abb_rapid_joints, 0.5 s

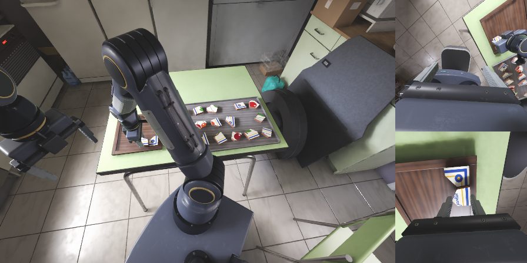R joints -17 34 -32 109 -4 38 135, 431 -268 45, 0 0 -100, -62 79 0, 44. L joints -48 30 0 77 -13 88 51, 373 -58 318, 0 0 -100, 0 -100 0, 110. Torso joints 444. Base. Head -60 55. Camera 8 -63 686, 28 -49 -82, -87 -49 0
T_ROB_R: MoveAbsJ [-17.2,34.1,-32.3,109.2,-3.9,37.5,135.1], vmax, fine, tool0;
T_ROB_R: g_MoveTo 43.5;
T_ROB_L: MoveAbsJ [-48.3,30.1,0.0,77.3,-13.2,87.9,50.5], vmax, fine, tool0;
T_ROB_L: g_MoveTo 110.0;
Set_torso [443.6];
Set_base [0.0,0.0,0.0];
Set_head [-60.3,55.4];

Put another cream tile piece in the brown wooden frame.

T_ROB_R: MoveAbsJ [-16.2,35.3,-31.9,109.8,-3.4,35.6,134.5], vmax, fine, tool0;
T_ROB_R: g_MoveTo 33.1;
